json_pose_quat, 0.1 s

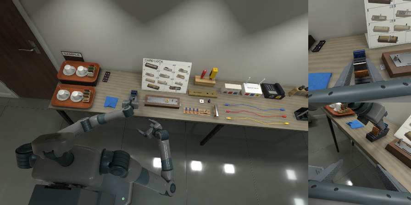R 449 -348 45, 52 54 -66, 72 -69 0, 118. L 686 -224 77, 82 0 -57, 0 -100 0, 45. Base. Camera -106 -382 1427, 49 -2 -87, 7 -100 6
{"right": {"position": [0.449, -0.348, 0.045], "rotation": [0.161, -0.838, -0.357, -0.380], "gripper": 0.118}, "left": {"position": [0.686, -0.224, 0.077], "rotation": [0.001, -0.887, 0.002, -0.462], "gripper": 0.045}, "base": [0.000, 0.000, 0.000]}

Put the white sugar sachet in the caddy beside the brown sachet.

{"left": {"position": [0.686, -0.222, 0.102], "rotation": [-0.001, -0.887, 0.006, -0.461], "gripper": 0.044}}
